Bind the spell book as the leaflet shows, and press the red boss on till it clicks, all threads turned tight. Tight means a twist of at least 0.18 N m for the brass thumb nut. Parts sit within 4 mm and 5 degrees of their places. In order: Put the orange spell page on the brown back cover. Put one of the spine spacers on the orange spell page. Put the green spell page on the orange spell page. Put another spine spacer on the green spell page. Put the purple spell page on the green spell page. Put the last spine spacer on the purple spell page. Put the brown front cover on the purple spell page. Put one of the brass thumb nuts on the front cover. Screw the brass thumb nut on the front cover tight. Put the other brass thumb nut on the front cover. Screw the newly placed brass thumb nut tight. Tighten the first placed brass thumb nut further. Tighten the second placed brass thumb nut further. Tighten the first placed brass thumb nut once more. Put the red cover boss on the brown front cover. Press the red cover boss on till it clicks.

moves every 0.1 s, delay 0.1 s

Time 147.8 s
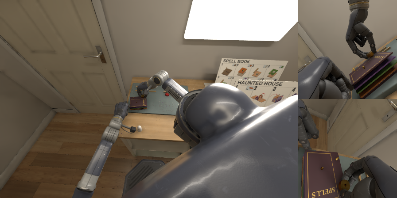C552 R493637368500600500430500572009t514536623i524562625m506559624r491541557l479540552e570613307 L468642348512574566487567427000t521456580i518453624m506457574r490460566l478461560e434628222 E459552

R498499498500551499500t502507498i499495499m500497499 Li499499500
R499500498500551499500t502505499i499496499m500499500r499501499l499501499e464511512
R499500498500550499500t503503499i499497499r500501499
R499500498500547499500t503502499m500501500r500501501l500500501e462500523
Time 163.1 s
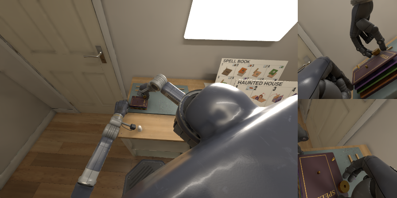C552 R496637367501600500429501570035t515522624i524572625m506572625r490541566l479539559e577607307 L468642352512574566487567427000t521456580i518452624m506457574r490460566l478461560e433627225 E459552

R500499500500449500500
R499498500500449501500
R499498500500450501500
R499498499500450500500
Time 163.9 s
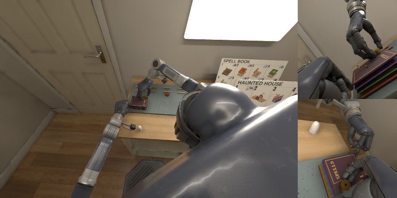C552 R496637368500600500426500432035t515522624i524572625m506572625r490541566l479539559e566589334 L468642351512574566487567427000t521456580i518452624m506457574r490460566l478461560e433627225 E459552

R499499498500460500500e468482523
R499498499500480500500
hold
hold
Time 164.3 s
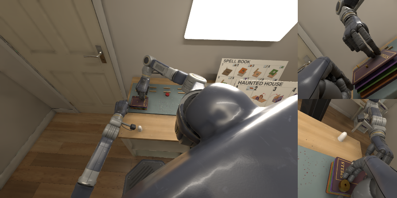C552 R496637367500600499456499410035t515522624i524572625m506572625r490541566l479539559e558584340 L468642351512574566487567427000t521456580i518452624m506457574r490460566l478461560e433627225 E459552

hold
hold
R500500498t500504500i500497500m500497500
Rt500511500i500489500m500489500
Rt500505500i500498500m500498500r500500499
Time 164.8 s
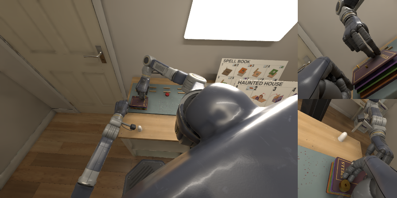C552 R496637367500600499456499410032t515523624i524570625m506570625r490541566l479539559e558584340 L468642351512574566487567427000t521456580i518452624m506457574r490460566l478461560e433627225 E459552

R500499499t500501500i500499500m500498500r500499500
Rt501500500i500499500m500499500
Rt501509498i499493499m500493498r500500499l500500499
Rt502518495i499489498m499490497r500500497l500500497
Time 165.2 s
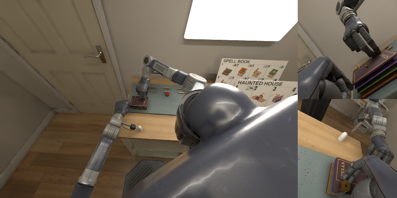C552 R496637367500600499456499410023t515528624i524566625m506566626r490540566l479539559e558584340 L468642351512574566487567427000t521456580i518452624m506457574r490460566l478461560e433627225 E459552

Rt500501500i500501500m500499500r500501500l500500501
Rt500506499i500497499m500497499r499500500l501500501
Rt501513496i499493498m500493497r500501498l501500499
Rt502520493i498489497m500490496r500500497
Ri498490497
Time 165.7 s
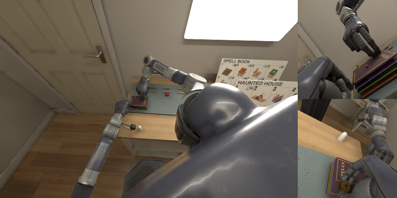C552 R496637368500600499456499410017t516531624i524563625m506564625r490541563l479540557e558584340 L468642351512574566487567427000t521456580i518452624m506457574r490460566l478461560e433627225 E459552

Rt501519493i498490497m499489496r500500497l500500498
Rl500500498
R500499498501502500500r500500497l500500498
R500499498501518500500m500490496r500500497l501501498
R500499498500538500500
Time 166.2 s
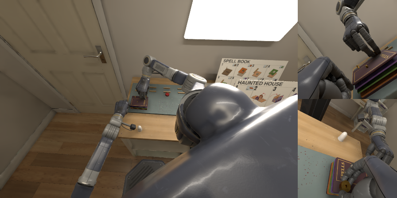C552 R496637367500600500452500413016t515531624i523563625m506563625r490540560l479540555e561586338 L468642351512574566487567427000t521456580i518452624m506457574r490460566l478461560e433627225 E459552

R501499498500548500500r500501497l500501498e536518472
R501499498500550500500
R501499498500550500500
R500499498500550500500i499491497r499501499l500501498e526518465
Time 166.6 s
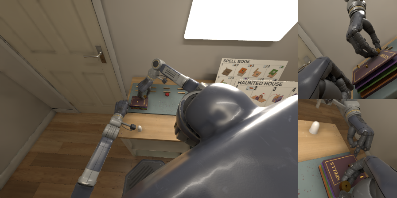C552 R497637367500600500406500466016t515531624i523562625m506563625r490541557l479541552e574595324 L468642351512574566487567427000t521456580i518452624m506457574r490460566l478461560e433627225 E459552

R500499498500550500500
R500499497500550500500
R499499497500550500500r500502499
R499499498500550500500
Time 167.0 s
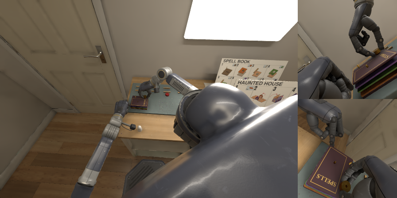C552 R497637367500600500408500539016t514531624i524562625m506563625r490542556l478542551e580602310 L468642352512574566487567427000t521456580i518452624m506457574r490460566l478461560e433627225 E459552

R499499498500551500500
R499499498500551499500
R498499499500551499500
R499500499500551499500
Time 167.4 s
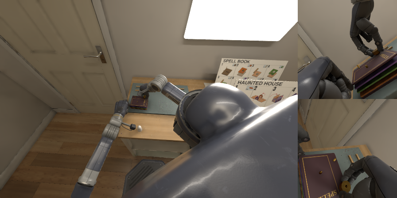C552 R496637367500600500460500592016t514531624i524562625m506563625r490543556l478542550e570613307 L468642352512574566487567427000t521456580i518452624m506457574r490460566l478461560e433627225 E459552

R500500499500550499500e458512518
R500500499500548499500t502515495i499494498m500490496
R500500498500532499500
hold
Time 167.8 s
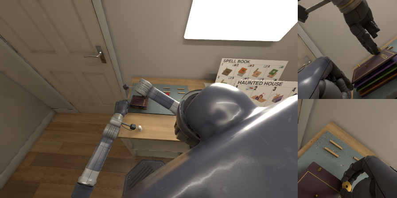C552 R496637367499600501529500596009t515536622i523558624m506562625r490544555l478542550e555617314 L468642352512575566487567427000t521456580i518452624m506457574r490460566l478461560e433627225 E459552

R501500498499502499500i499494498m499488495
Rt501516494m499490496
R500500498
Rt501510497i499496499m500494498 L499499499
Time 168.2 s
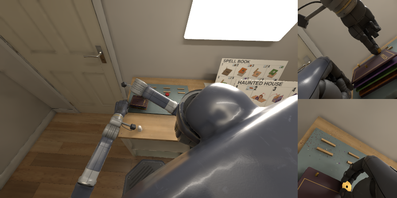C552 R496637367499600500534500594010t516535623i523558624m506562625r490544555l478542550e554617314 L468642352512574566487567427000t521456580i518452624m506457574r490460566l478461560e433627225 E459552

Rt500502499i500499499m500498499 L498496498
R501500499t500498500i500501500m500501500 L497491498
R504499501t500497500i500503500m500502500 L499485499
R505499502500493500500t500497500i500503500m500503500e511498497 L501484502500500499500
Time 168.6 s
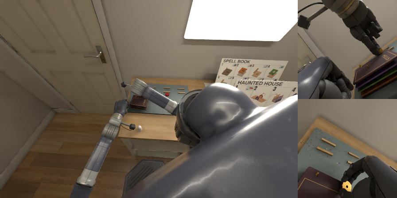C552 R496637367500600500534500594013t516533623i523560624m506564625r490544555l478542550e554617314 L467639351512574566487567427000t521456580i518452624m506457574r490460566l478461560e431626226 E459552

R504500501500473500500t499494500i500507500m500506499r500499501l500499501e526496489 L504488508499500497500
R502500500500457500500t498490501i500509501m500507500r500497503l501497503e538494482 L506493514498500495500
R501499499500451500500t498489501i500508501r500497507l500499504 L508496519497500494500
R500498499500449500500t498492501r500499504l500499503e539482489 L509498523496500493500
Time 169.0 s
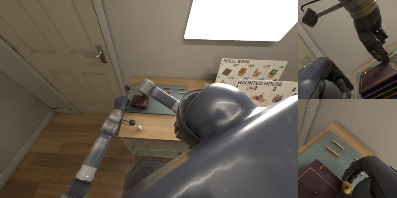C552 R497637368500600499490501599029t516525624i523568624m506570625r490542557l479540552e568614308 L469635356516575564491566425000t521456580i518452624m506457574r490460566l478461560e430624233 E459552

R499498499500449501500t500498500r500500503l500500506 L510500524496501492500
R500499499500449501500t500501500i500501500r500500502 L509501522496501492500
R500499499500449501500 L507502516497500494500
R500498499500450501500r500500502 L504503509499500496500
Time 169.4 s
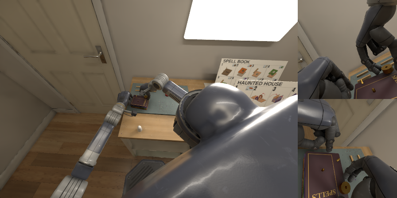C552 R498638367502600499423502564035t515521624i523571625m506572625r490541562l479539558e580603309 L474636366525577558497561421000t521456580i518452624m506457574r490460566l478461560e430618244 E459552

R499497499500450502500r500500502 L501505503500500498500
R499498499500450502500r500500502 L500505500
R499498499500450501500r500500502 L500505499
R499498499500449500500 L500504498
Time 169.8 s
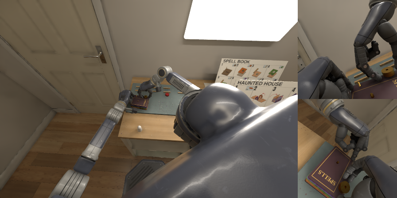C552 R498637367501600499400501495035t515521624i523571625m506572625r490541565l479539559e577594322 L475638368527577558499560420000t521456580i518452624m506457574r490460566l478461560e431618245 E459552

R499499499500449501500e470480537 L500502498500500500500
R499499498500450501500 L500501498
R500499498501450500500 L500501499
R500499499501458500500e466482524
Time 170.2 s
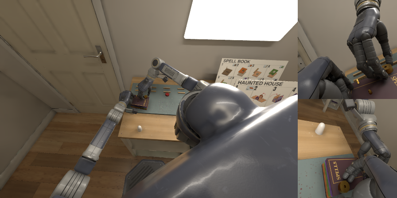C552 R497637367500600500432500427035t515521624i523571625m506572625r490541565l479539559e563586336 L475639368527577558499560420000t521456580i518452625m506457574r490460566l478461560e431618245 E459552

R500499499500477500500 Li499500500
hold
hold
hold
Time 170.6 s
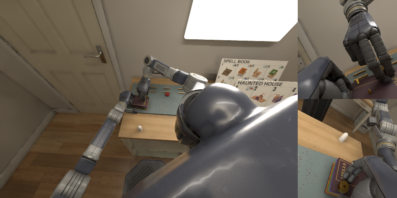C552 R497637367500600500456500410035t515521624i523571625m506572625r490541566l479539559e559584340 L475639368527577558499560420000t521456580i517452625m506457574r490460566l478461560e431618245 E459552

R501499500t500506500i500495500m500495500 L499501499
R502500500t500510500i500491500 L499501499
R502500500m500495500
Rt500504500i500496500m500495500
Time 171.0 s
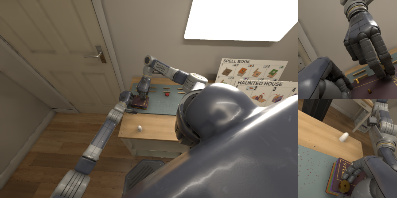C552 R498637368500600500456500410023t515528624i524566625m506568625r490541566l479539559e559584340 L475639368527577558499561420000t521456580i517451625m506457574r490460566l478461560e431618245 E459552

Rt500502500i500502500m500495500 L500502499
R501499500500503500500t500503499i500498499m500498499 Li500502499
R501500499500521500500t501508498i499495499m500497498r500500498l500500498
R501500499501540500500t501512496i499492498m500494497r500500497e532515478
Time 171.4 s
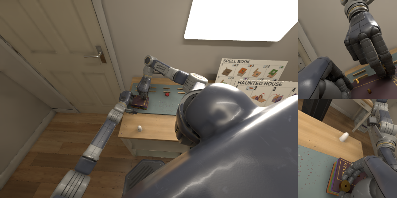C552 R498637368500600500451500413020t515531624i524565625m506566626r490541566l479539559e562585338 L475639368527577558499561421000t521456580i517451625m506457574r490460566l478461560e431618245 E459552

R501499498501549500500t502510497l501500497 Li500503499
R501499498500550500500t502511497i499493498r500500497e535519467 Li500504499
R500499498500550500500t503512496i499492498m499493497r500500497l501501498
R500499498500550500500t503514496m499492497l500500498e526516465 Li500503499
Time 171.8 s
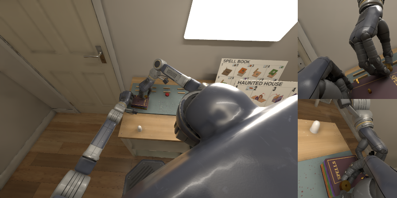C552 R499637368501600500406501467017t514532624i524564625m507565625r490541562l479540556e576593323 L475639368527577558499561421000t521456580i517451625m506457574r490460566l478461560e431618245 E459552

R500499498500551501500t503514495r500500497l500500498
R500499497500550500500t503515495i498490497m500492497l500500498
R500499497500549500500r500501497l500501498
R499499498500548500500l500501498
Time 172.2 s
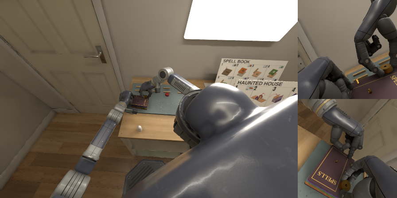C552 R499637367501600500409501541016t514533623i524564625m506565625r490540559l479540553e582600310 L475639368527577558499561421000t521456580i517452625m506457574r490460566l478461560e431618245 E459552

R499499498500549500500
R499499498500550500500r500501498l500501499
R499499499500550499500
R499499499500551499500e460520513
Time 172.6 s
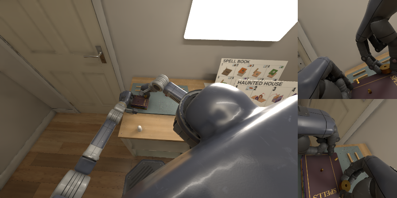C552 R498637367499600499460500592016t514533623i524564625m506564625r490542557l478541552e572611307 L475639368527577558499561421000t521456580i517452625m506457574r490460566l478461560e431618245 E459552

R499499499500551499500
R499500499500548499500
R500500498500532499500e471502517
hold
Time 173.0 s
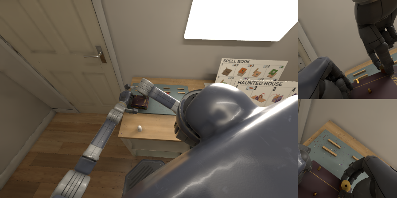C552 R498637367499600500529500596016t514532623i524563625m506564624r490542556l478542551e557616314 L475639368527577558499561421000t521456580i517452625m506457574r490460566l478461560e431618245 E459552

Rt504513496i498491497m500494498r499501500l500500499 Li500502499
R500499499t503510497i498493498m500496499 L500502498
R500499499500500499500t502508498i498494498m500497499
Rt500503499i500498499m500499499r501500500l500500501
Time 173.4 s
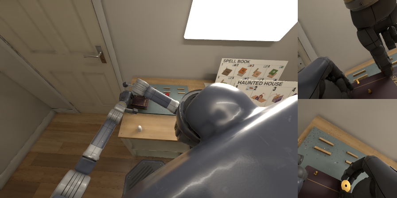C552 R498637367499600500534500594017t515532624i524564625m506564625r490543556l478542551e557615315 L475639368527577558499561421000t521456580i517453624m506457574r490460566l478461560e431618245 E459552

Rt499500500i501500500m500501500r501499500 Li499500500
Rt500499500i500502500m500502500 Li499500500
Rt500497500i500503500m500503500 Li500499500
Rt500496500i500504500m500504500 Li500501500
Rt500493500i500506500m500506500r500498502l500500501
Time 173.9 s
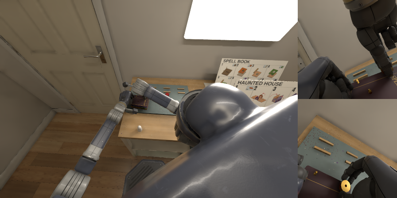C552 R498637367500600500534500594022t515529624i524566625m506567625r491542556l478542552e557615315 L475639368527577558499561421000t521456580i517452624m506457574r490460566l478461560e431618245 E459552

Rm500504500r500499506l501498505
Ri499503500r499499505l501499503
Rt501498500l501498505
Rr500500502l501499504
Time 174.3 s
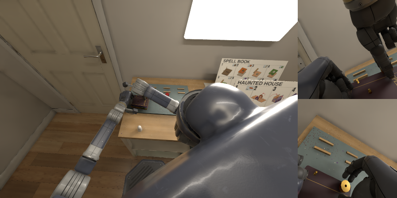C552 R498637367500600500534500594033t514523624i524572625m506571625r490540561l478540555e557615315 L475639368527577558499561421000t521456580i517451625m506457574r490460566l478461560e431618245 E459552

R500499499r500500502
R501499499500498500500r500500502l500500502
R501499499500481500500r500500502l500500501
R501500499500462500500r500500502e534495482
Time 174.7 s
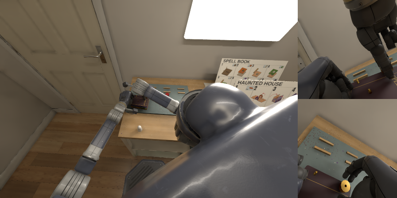C552 R498637367500600500529500596034t515523624i524572625m506571625r490540564l479539559e560615313 L475639368527577558499561421000t521456580i517451625m506457574r490460566l478461560e431618245 E459552

R502499498500452500500r500500502
R502499498500450500500 Li500503499
R501499499500449501500e538476494
R500499500500449501500
